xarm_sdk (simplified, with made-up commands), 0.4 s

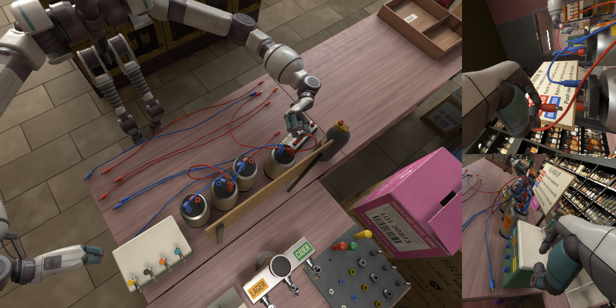R 909 -416 263, 10 22 -97, 40 88 24, 10, tips 24 36 133, 26 80 135, 8 54 93. L 971 418 295, 90 -40 -19, 24 80 -55, 0, tips 16 -48 133, 28 -64 136, 9 -54 87. Base. Camera 1171 -105 1184, -31 27 -91, 58 82 4
right.set_servo_cartesian([908.5, -415.5, 262.7, 166.1, 0.0, 155.5])
right.set_gripper_position(74)
right.move_thumb(24.1, 36.4, 133.3)
right.move_index(26.0, 80.1, 135.1)
right.move_middle(8.2, 54.3, 92.5)
left.set_servo_cartesian([970.5, 418.0, 295.1, -109.0, 54.6, -129.9])
left.set_gripper_position(0)
left.move_thumb(16.3, -47.7, 132.8)
left.move_index(27.7, -64.2, 136.4)
left.move_middle(8.9, -54.4, 87.0)
base.move(0.0, 0.0, 0.0)

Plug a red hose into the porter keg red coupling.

right.set_servo_cartesian([908.7, -415.5, 262.5, 166.2, 0.0, 155.5])
right.set_gripper_position(76)
right.move_thumb(24.1, 36.5, 133.3)
right.move_index(26.2, 80.6, 134.9)
right.move_middle(8.2, 54.4, 92.7)
left.set_servo_cartesian([943.9, 458.1, 284.9, -108.9, 54.7, -129.8])
left.move_thumb(24.7, -52.5, 131.6)
left.move_index(28.4, -59.6, 133.3)
left.move_middle(8.9, -54.5, 87.4)
base.move(0.1, 0.0, 0.0)
